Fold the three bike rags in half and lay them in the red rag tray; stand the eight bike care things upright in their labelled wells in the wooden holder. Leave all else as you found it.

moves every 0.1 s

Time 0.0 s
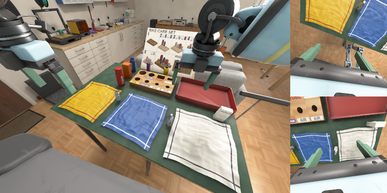C545 R544562325500600500595501470110e593520268 L431549308500600501596500471110e368503264 E516545

hold
E491503
E467511
E434521
E401532
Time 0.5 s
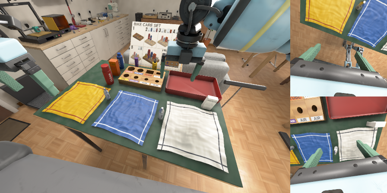C547 R532561331500600500598501482110e588520280 L422548300500600501598500483110e364502249 E510548

E378539
E369542
E376540
E397533
E431522
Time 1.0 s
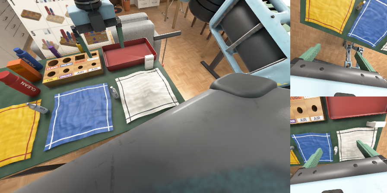C560 R460557332499600500587501549110e535516329 L395544238499600500587500550110e384498162 E470560

hold
hold
hold
hold
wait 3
E509498
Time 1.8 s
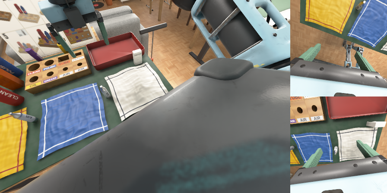C562 R452556329499600500583501556110e527515332 L395544229499600500582500557110e390498153 E465562

E533493
E567486
E599479
E619475
E625474
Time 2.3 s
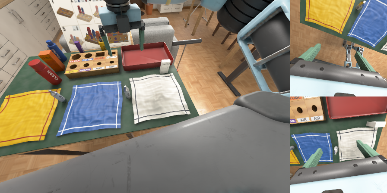C557 R489558338499600500597501522110e561516314 L401545266500600501597500524110e368499196 E486557

E613476
E587481
E552489
hold
hold
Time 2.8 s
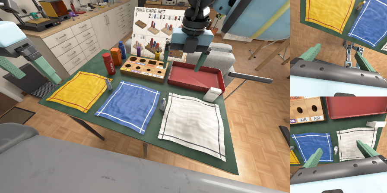C552 R535559330500600500598501478110e590518278 L424547303500600501598500480110e365501254 E512552

hold
hold
hold
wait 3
L498500500500500499500
L496500501
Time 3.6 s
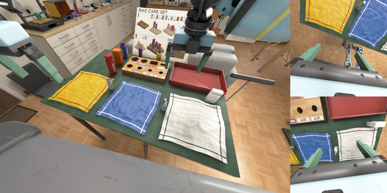C552 R536560330500600500597501478110e590518277 L424547304501600501598499479110e365501255 E512552

L494501502500501498500e496505496
L493501502501501497500e495506494
L492501502501501497500e493509493
L490502502501501496500e492513494
L489503503500502495500e491514493
